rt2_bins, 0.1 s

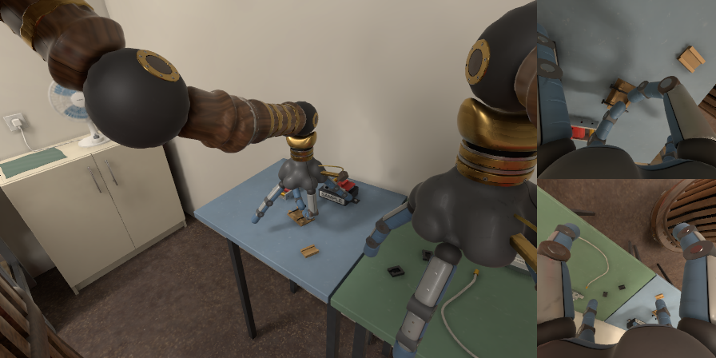R 443 -346 199, 0 0 -100, 0 100 0, 195, tips 0 -110 179, 109 0 179, 0 109 179, -109 0 179. L 591 59 32, 0 0 -100, -41 -91 0, 13, tips 0 16 163, 144 0 160, 0 -16 163, -146 0 158. Camera 136 -396 529, 52 69 -50, 76 -64 -10

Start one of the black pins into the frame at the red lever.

0 128 128 128 128 128 128 0 128 128 128 128 128 128 128 128 128 128 128 128 128 128 124 128 128 128 238 128 128 128 128 128 128 128 128 128 128 128 128
